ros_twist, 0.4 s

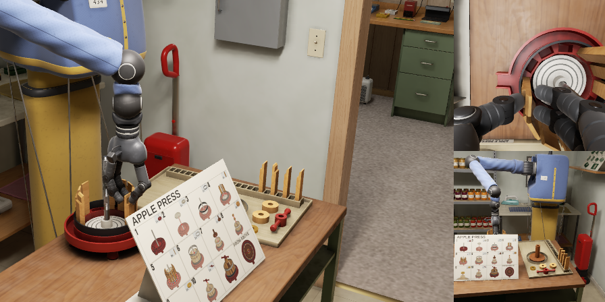R 709 -425 162, -2 1 -100, -98 -21 2, 11, tips 0 -17 176, 15 16 178, -15 17 178. Camera 1908 -1496 948, -58 72 -37, 77 64 5

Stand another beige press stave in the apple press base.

twist: {linear: {x: 0.002, y: 0.001, z: 0.022}, angular: {x: 0.00, y: 0.00, z: 0.00}}
gripper: {position: 0.015}
thumb: {thumb_x: 0.000, thumb_y: -0.003, thumb_z: 0.000}
index: {index_x: 0.000, index_y: 0.003, index_z: 0.000}
middle: {middle_x: 0.000, middle_y: 0.000, middle_z: 0.000}
